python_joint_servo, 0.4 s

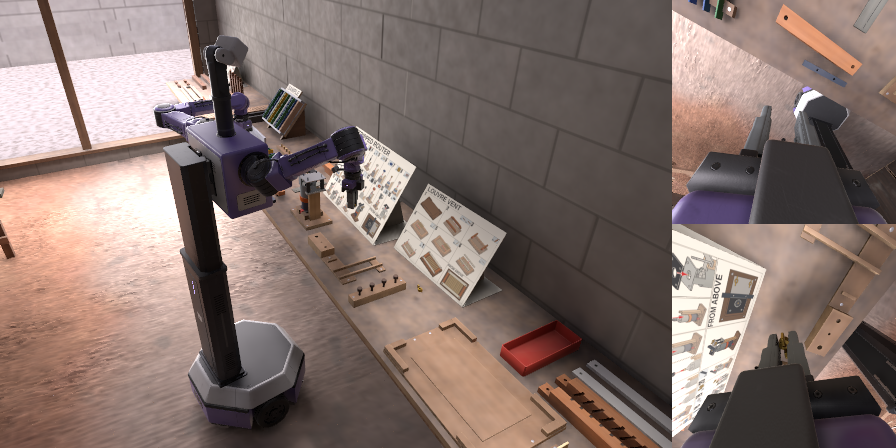R joints 125 37 40 111 91 69 -79, 467 -189 187, 0 -1 -100, -90 -44 1, 14. L joints 84 111 98 121 -52 -110 56, 329 500 254, 0 0 -100, 18 -98 0, 34. Torso joints 809. Base. Camera -543 -1534 1131, 48 70 -52, 82 -57 -1
right.servo_j([2.186, 0.653, 0.702, 1.932, 1.585, 1.200, -1.387])
right.gripper.move(0.014)
left.servo_j([1.468, 1.942, 1.703, 2.111, -0.903, -1.924, 0.970])
left.gripper.move(0.034)
torso.move(0.809)
base.move(0.000, 0.000, 0.000)

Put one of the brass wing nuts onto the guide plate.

right.servo_j([2.179, 0.421, 0.911, 1.901, 1.668, 1.282, -1.517])
right.gripper.move(0.000)
left.servo_j([1.468, 1.943, 1.702, 2.111, -0.903, -1.923, 0.968])
